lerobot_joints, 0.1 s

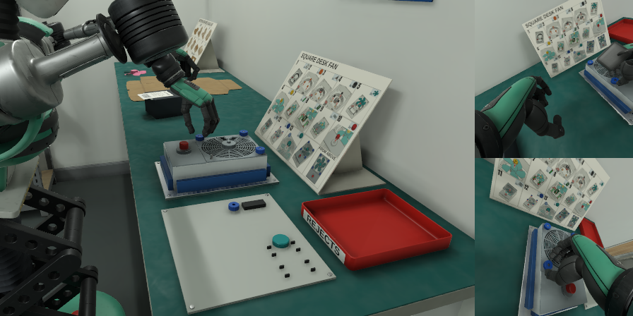R joints 128 12 -107 107 77 -90 118, 480 35 99, -1 0 -100, 91 -41 -1, 24, tips 15 27 125, 21 66 126, 4 67 125, -12 67 122, -28 69 109. L joints 110 89 -81 129 91 -63 42, 465 244 170, -3 -30 -95, -100 10 0, 31, tips 16 -15 107, 16 -78 107, 6 -43 74, -10 -40 66, -22 -39 59. Torso joints 163. Base. Camera 288 -856 433, 29 86 -42, 95 -31 2
{"right_j1.pos": 127.8, "right_j2.pos": 11.6, "right_j3.pos": -106.5, "right_j4.pos": 107.0, "right_j5.pos": 77.3, "right_j6.pos": -89.6, "right_j7.pos": 118.3, "right_grip.pos": 25, "right_thumb_x.pos": 15.1, "right_thumb_y.pos": 26.9, "right_thumb_z.pos": 124.8, "right_index_x.pos": 21.0, "right_index_y.pos": 66.2, "right_index_z.pos": 125.5, "right_middle_x.pos": 3.7, "right_middle_y.pos": 66.5, "right_middle_z.pos": 125.2, "right_ring_x.pos": -12.5, "right_ring_y.pos": 66.8, "right_ring_z.pos": 121.7, "right_little_x.pos": -28.0, "right_little_y.pos": 68.8, "right_little_z.pos": 109.2, "left_j1.pos": 110.5, "left_j2.pos": 89.4, "left_j3.pos": -81.0, "left_j4.pos": 128.8, "left_j5.pos": 91.0, "left_j6.pos": -63.2, "left_j7.pos": 42.3, "left_grip.pos": 32, "left_thumb_x.pos": 16.1, "left_thumb_y.pos": -15.2, "left_thumb_z.pos": 107.1, "left_index_x.pos": 15.9, "left_index_y.pos": -78.3, "left_index_z.pos": 107.4, "left_middle_x.pos": 6.2, "left_middle_y.pos": -43.1, "left_middle_z.pos": 73.8, "left_ring_x.pos": -9.9, "left_ring_y.pos": -40.0, "left_ring_z.pos": 66.0, "left_little_x.pos": -21.7, "left_little_y.pos": -38.9, "left_little_z.pos": 59.5, "t1.pos": 163.2, "forward.pos": 0.0, "left.pos": 0.0, "turn_left.pos": 0.0}

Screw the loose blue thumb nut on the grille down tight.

{"right_j1.pos": 127.7, "right_j2.pos": 14.3, "right_j3.pos": -106.5, "right_j4.pos": 109.8, "right_j5.pos": 74.6, "right_j6.pos": -85.8, "right_j7.pos": 113.0, "right_grip.pos": 26, "right_thumb_x.pos": 14.9, "right_thumb_y.pos": 27.0, "right_thumb_z.pos": 124.8, "right_index_x.pos": 21.0, "right_index_y.pos": 66.2, "right_index_z.pos": 125.5, "right_middle_x.pos": 3.7, "right_middle_y.pos": 66.3, "right_middle_z.pos": 125.2, "right_ring_x.pos": -12.5, "right_ring_y.pos": 66.5, "right_ring_z.pos": 121.7, "right_little_x.pos": -28.0, "right_little_y.pos": 69.0, "right_little_z.pos": 109.2, "left_j1.pos": 110.4, "left_j2.pos": 89.4, "left_j3.pos": -81.1, "left_j4.pos": 128.8, "left_j5.pos": 90.9, "left_j6.pos": -63.1, "left_j7.pos": 42.2, "left_grip.pos": 32, "left_thumb_x.pos": 15.4, "left_thumb_y.pos": -15.1, "left_thumb_z.pos": 107.4, "left_index_x.pos": 15.8, "left_index_y.pos": -78.2, "left_index_z.pos": 107.4, "left_middle_x.pos": 6.2, "left_middle_y.pos": -43.3, "left_middle_z.pos": 73.6, "left_ring_x.pos": -9.9, "left_ring_y.pos": -40.0, "left_ring_z.pos": 66.1, "left_little_x.pos": -21.5, "left_little_y.pos": -38.9, "left_little_z.pos": 59.5, "t1.pos": 163.3, "forward.pos": 0.0, "left.pos": 0.0, "turn_left.pos": 0.0}
